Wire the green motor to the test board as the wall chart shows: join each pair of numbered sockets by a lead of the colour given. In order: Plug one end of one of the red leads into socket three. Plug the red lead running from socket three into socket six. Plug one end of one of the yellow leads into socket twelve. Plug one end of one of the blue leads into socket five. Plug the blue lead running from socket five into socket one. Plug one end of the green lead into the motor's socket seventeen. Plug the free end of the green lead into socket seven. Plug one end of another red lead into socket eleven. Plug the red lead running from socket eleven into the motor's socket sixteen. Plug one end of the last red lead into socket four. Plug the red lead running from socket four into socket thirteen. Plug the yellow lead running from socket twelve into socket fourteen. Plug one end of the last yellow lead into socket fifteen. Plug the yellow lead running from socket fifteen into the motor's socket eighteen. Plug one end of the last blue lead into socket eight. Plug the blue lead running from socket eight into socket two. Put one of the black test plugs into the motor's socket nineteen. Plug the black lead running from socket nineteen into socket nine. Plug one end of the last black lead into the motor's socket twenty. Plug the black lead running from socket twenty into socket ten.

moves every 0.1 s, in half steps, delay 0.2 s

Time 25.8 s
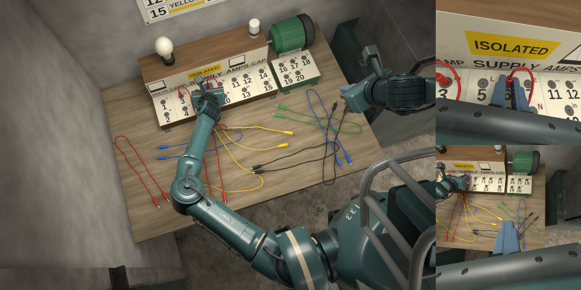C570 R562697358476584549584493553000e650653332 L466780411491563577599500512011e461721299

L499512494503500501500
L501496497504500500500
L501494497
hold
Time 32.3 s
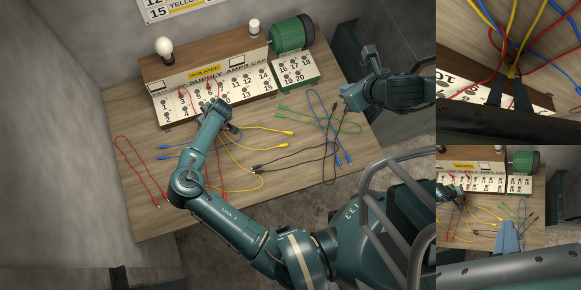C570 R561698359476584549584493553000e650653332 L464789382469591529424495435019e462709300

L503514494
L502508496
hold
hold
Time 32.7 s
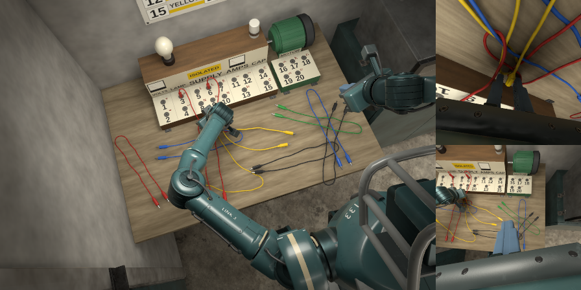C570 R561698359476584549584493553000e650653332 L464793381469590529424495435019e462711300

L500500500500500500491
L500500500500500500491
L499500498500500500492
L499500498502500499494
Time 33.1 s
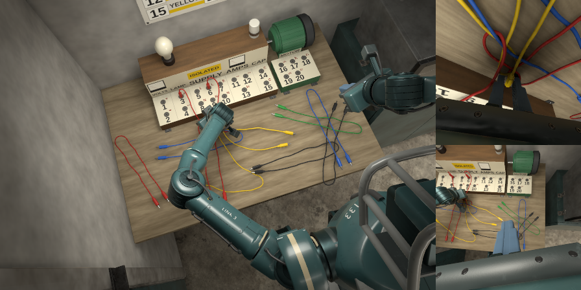C570 R561698359476584549584493553000e650653332 L464793381469590529424495435012e462711300

L500500500502500499494
L500500500500500500495
hold
hold
hold
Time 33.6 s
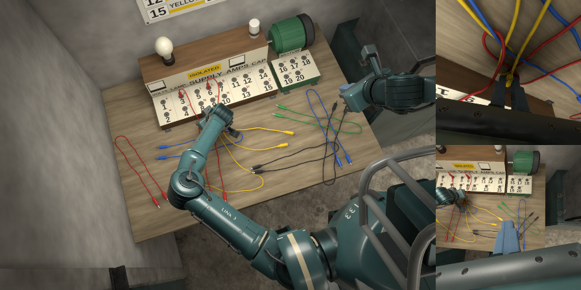C570 R561698359476584549584493553000e650653332 L464793380469590529424495435011e462711300

hold
L503484498
L504464495502498499500
L508432493507490496500
L512408493513482490500
L521406497525464479500e483460463
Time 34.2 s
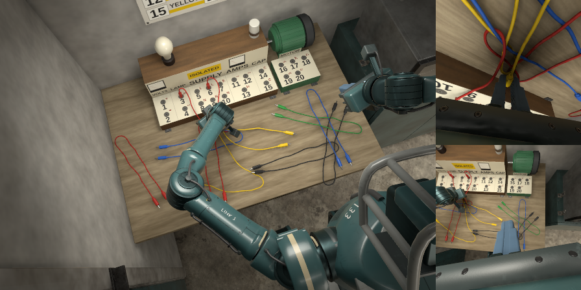C570 R561698359476584549584493553000e650653332 L465791380469590530424495435011e461709299

L530422499535448468500
L542442497540440461500
L552456493542438457500
L561468494540438454500
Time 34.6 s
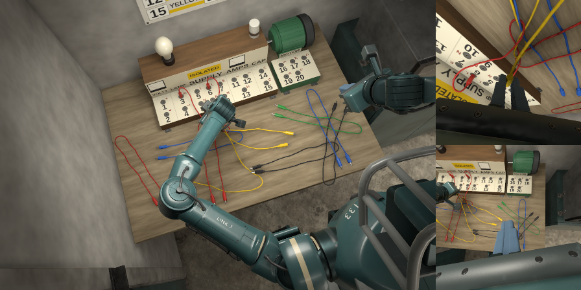C570 R562698359476584549584493553000e650654332 L469772379473588538443518419011e457702291

L564476500538440450500
L565480509535442445500
L562482515536444442500
L560482523534444439500
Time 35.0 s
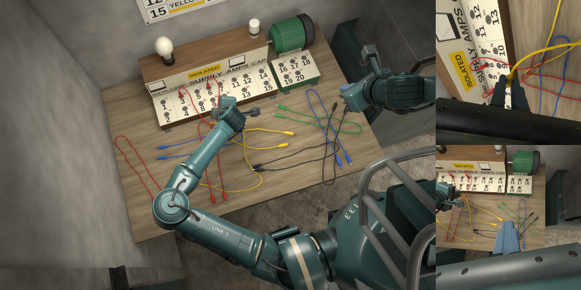C570 R561697359476584549584493553000e650654332 L480764378480583552486550415011e454704285

L555484531530446436500
L546486540528450433500e504530514
L537488548527452431500e505534516
L524490553526454429500e509538516
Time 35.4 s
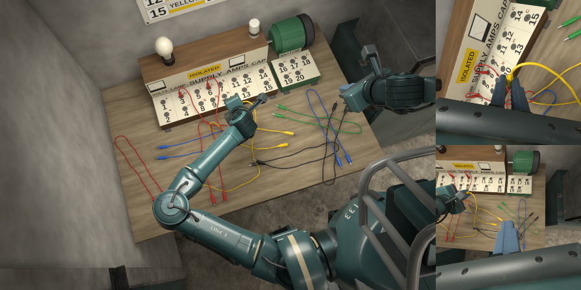C570 R561697359476584549584493553000e650654332 L494760383491573568550562440011e454710287

L512494560523456429500e508544514
L503492572520460426500
L498498584517466430500
L496514601513476451500
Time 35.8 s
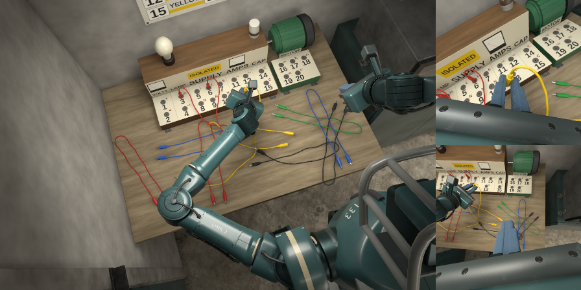C570 R562698359476584549584493553000e650653332 L499758394500561579590534473011e455717290

L501536610507488475500e555532570
L505558588504496491500e553526564
L503570554e540534537
L500560521e523534516
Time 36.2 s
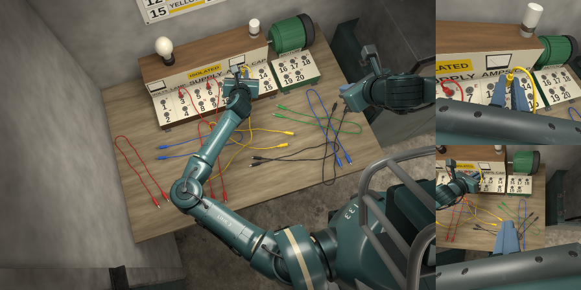C570 R561697359476584549584493553000e650653332 L499761414507552585600500492011e463726300

L500540507e512524505
L499520503e505512501
L501510502e503504501
L500502500e501498502
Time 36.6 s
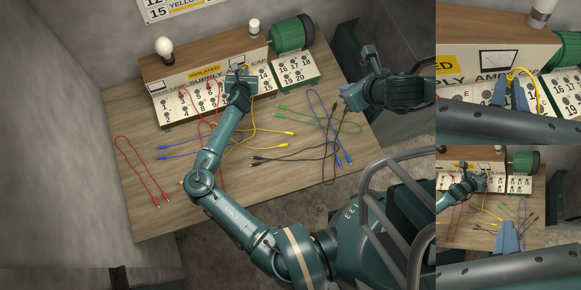C570 R561697359476584549584493553000e650653332 L499773421507551586600500492011e469732305

hold
hold
hold
L508500491
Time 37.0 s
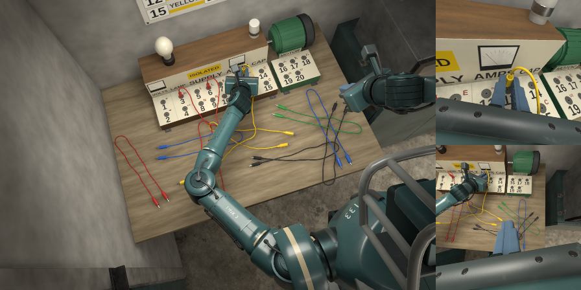C570 R561697359476584549584493553000e650653332 L499774422507551586600500492011e469732306

L515502482
L514510485
L508516493
L503518498
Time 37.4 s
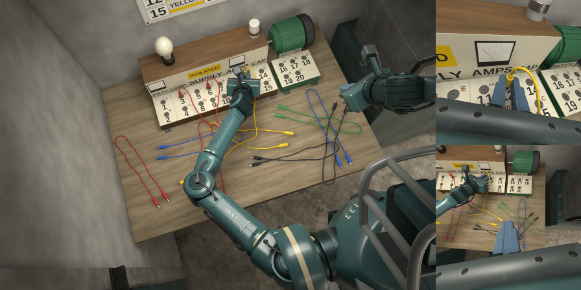C570 R561698359476584549584493553000e650653332 L501774420507551586600500492011e469733304

L502516499
hold
L500502500
hold
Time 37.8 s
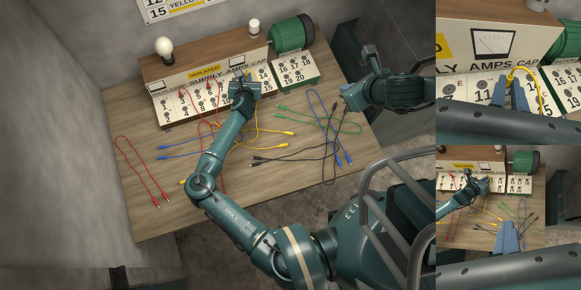C570 R561698359476584549584493553000e650653332 L502778419507551586600500492011e469736304

hold
L500504500
L500508500
L500510500
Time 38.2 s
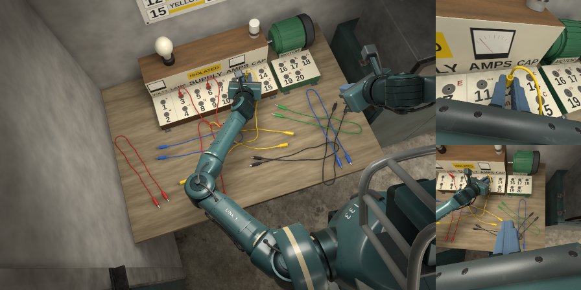C570 R561698359476584549584493553000e650653332 L502778419507551586600500492011e469736304

hold
hold
L498504501
L498500501
L497498506
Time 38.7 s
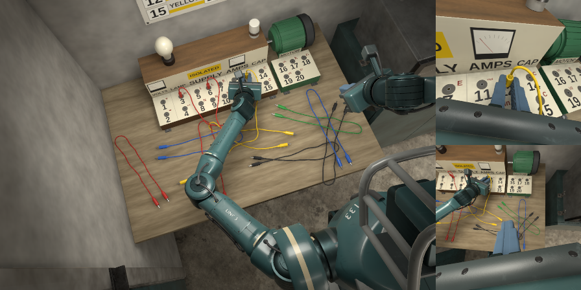C570 R562697358476584549584493553000e650653332 L502778419507550586600500492011e469737304

L495496515
L496494516
L495496512
L499498505
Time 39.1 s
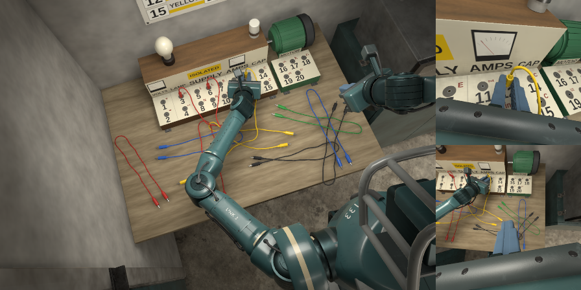C570 R561698359476584549584493553000e650653332 L501778420507551586600500492011e470736305

hold
hold
hold
L501502502
L501504502
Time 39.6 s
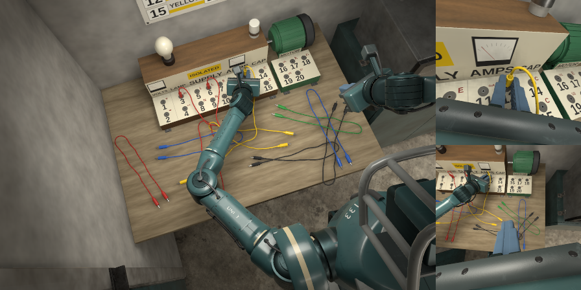C570 R561697359476584549584493553000e650653332 L501777422507551586600500492011e470735306

L501506502
L500506500
L500512500
L500516500
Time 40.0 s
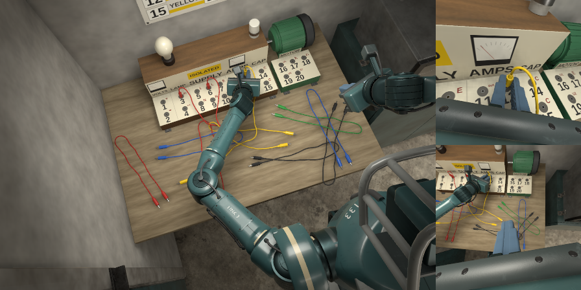C570 R561698359476584549584493553000e650653332 L501778422507551586600500492011e471735306

L500514500
L500512500
hold
hold
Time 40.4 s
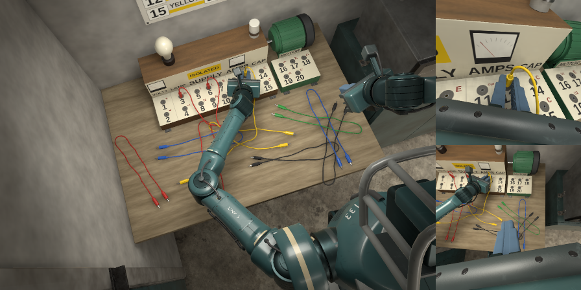C570 R561697358476584549584493553000e650653332 L501779422507550586600500492011e471737306

L499516498496498500500
L496526498494498501500
L495536496491498501500e506498506
L495542496
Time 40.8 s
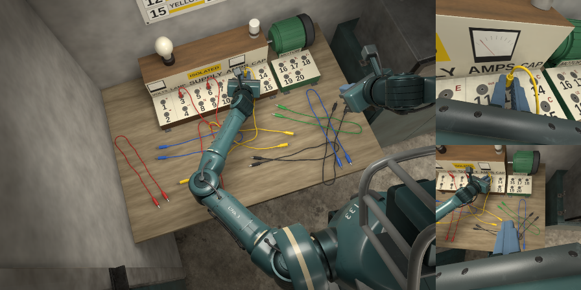C570 R562697358476584549584493553000e650653332 L501780422506551586600500493011e472737306

L495540496496498500500
L496534493500498500500
L495534496489500502500
L495534496478500501500
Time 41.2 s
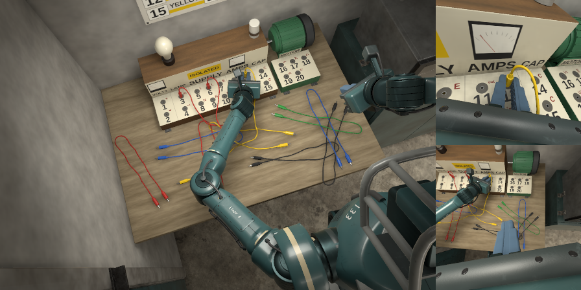C570 R562697358476584549584493553000e650653332 L501781422506550587600500493011e472738307

L495534496482498501500
L495530496496498500500
L498516497503500501500
L500502500503502501500
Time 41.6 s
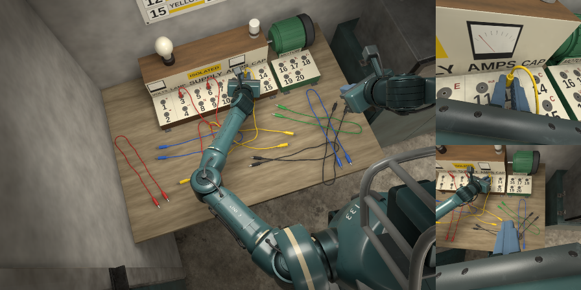C570 R562697358476584549584493553000e650653332 L501782422506554584600500493011e472735308

L500498500
L500498500500500500500e498492501
hold
hold
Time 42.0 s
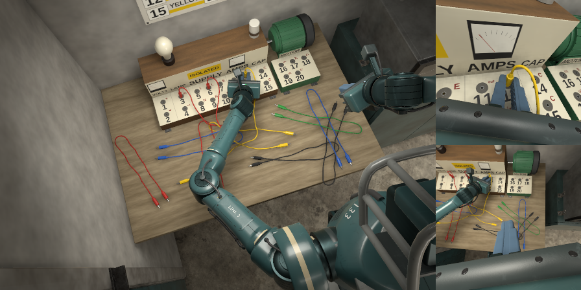C570 R561698359476584549584493553000e650653332 L501782422507552585600500492011e472737307

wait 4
L500496500
hold
hold
L500498500500500500510
L500500500500500500513
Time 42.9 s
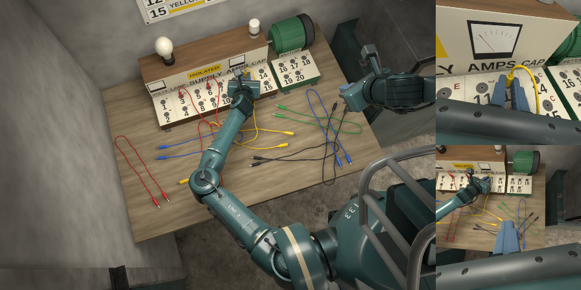C570 R561698359476584549584493553000e650653332 L501782422507552585600500492011e472736307

hold
L501504497
L500492484
L497480467498500501500
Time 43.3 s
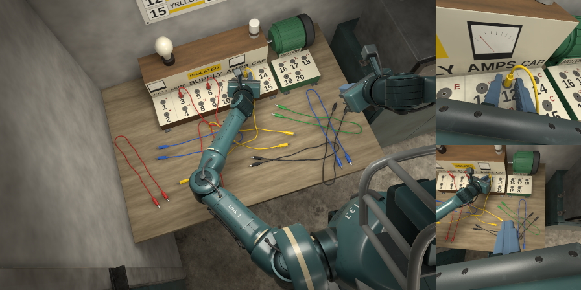C570 R561697359476584549584493553000e650653332 L501781422507552585600500492024e472736307

L493456444494500501500
L491432424487500501504
L479420415476500502500
L464420414468502509500e454410457
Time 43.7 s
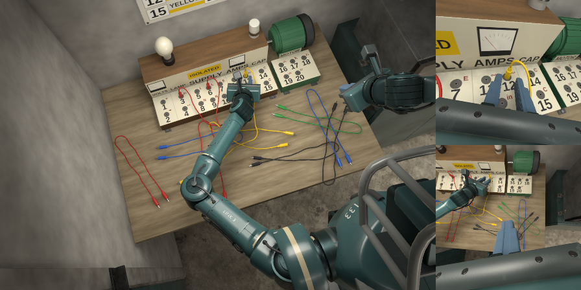C570 R561698359476584549584493553000e650653332 L501777416506553584600501492024e467734302

L440442417467508524500
L417470421470514540500
L407496431469522555500
L406510441465528564500
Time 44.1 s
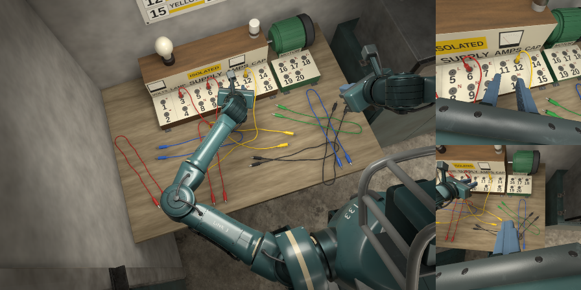C570 R562698359476584549584493553000e650654332 L491761396501570571599510489028e457718292

L409514446457534566500
L408514449454536564500
L411512450449536560500e503468501
L410512448447536556500
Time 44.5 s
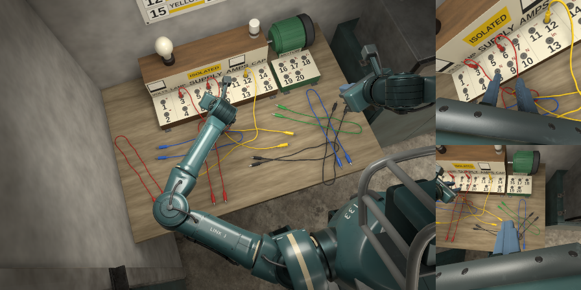C570 R562697359476584549584493553000e650654332 L472762383479582553581545462028e454712286

L412512452442538552500
L412516452439538547500
L416514454436538542500
L415520452433538536500
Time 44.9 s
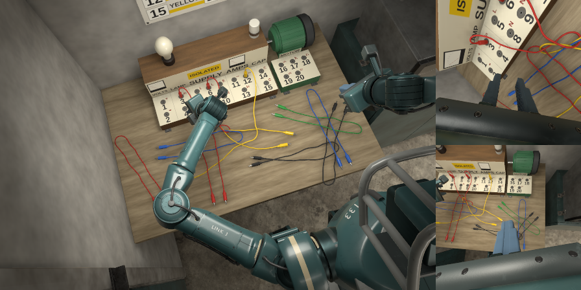C570 R561698359476584549584493553000e650653332 L455764374459586531551549429028e454707287

L416536454435534531500
L419556457440528523500
L440574465460518514500
L464578477481508507500
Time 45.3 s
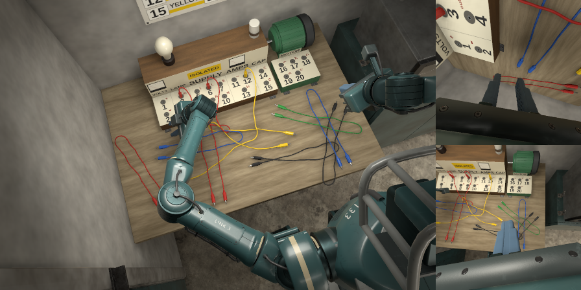C570 R562697359476584549584493553000e650653332 L437769364441581504518518403028e456706290

L484562488
L495540496e503514505
L500520500e503504505
Le502498503
